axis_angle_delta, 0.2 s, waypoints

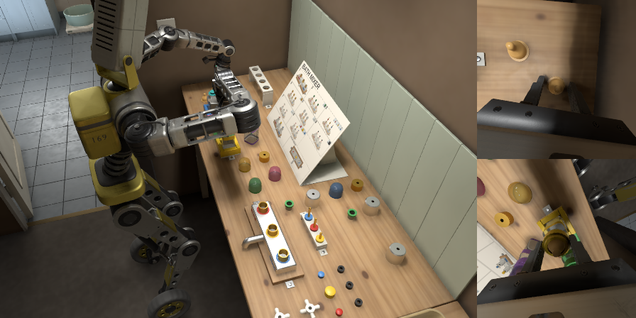R 386 -17 127, 0 0 -100, -89 45 0, 49. L 497 410 23, -32 12 -94, 34 94 0, 46. Base. Camera -34 -1116 1076, 28 66 -69, 91 -41 -3

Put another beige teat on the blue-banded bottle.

right position: 0.0 0.0 -0.3; rotation: 0.00 0.01 -1.00 26.8; gripper: 4.3
left position: 0.0 0.0 -0.2; rotation: -0.01 -0.98 -0.22 0.1; gripper: 2.6
